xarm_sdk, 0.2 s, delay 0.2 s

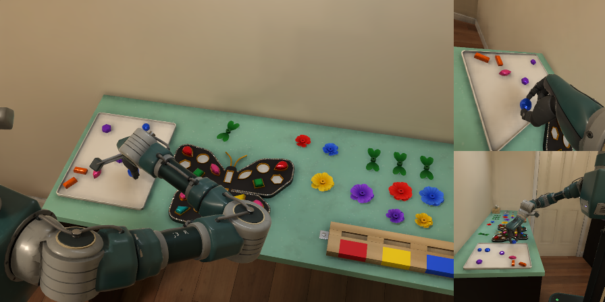R 477 48 835, 2 3 -100, 64 77 4, 15, tips 15 25 124, 16 65 125, 6 45 63, -10 41 57, -22 41 51. Base. Camera -218 -618 1967, 57 31 -76, 44 -90 -4
arm.set_servo_cartesian([477.0, 48.1, 834.5, 177.9, 0.1, 140.5])
arm.set_gripper_position(130)
arm.move_thumb(15.3, 25.2, 123.9)
arm.move_index(15.5, 65.0, 125.1)
arm.move_middle(6.3, 44.7, 62.6)
arm.move_ring(-10.3, 41.3, 56.7)
arm.move_little(-21.7, 41.3, 51.5)
base.move(0.0, 0.0, 0.0)

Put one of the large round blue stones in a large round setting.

arm.set_servo_cartesian([548.2, -21.3, 835.7, 177.7, 0.3, 131.2])
arm.set_gripper_position(0)
arm.move_thumb(16.2, 36.6, 122.2)
arm.move_index(17.0, 54.1, 122.1)
arm.move_middle(6.3, 44.8, 62.5)
arm.move_ring(-10.3, 43.2, 55.8)
arm.move_little(-21.2, 41.3, 51.2)
base.move(0.0, -0.1, 0.0)
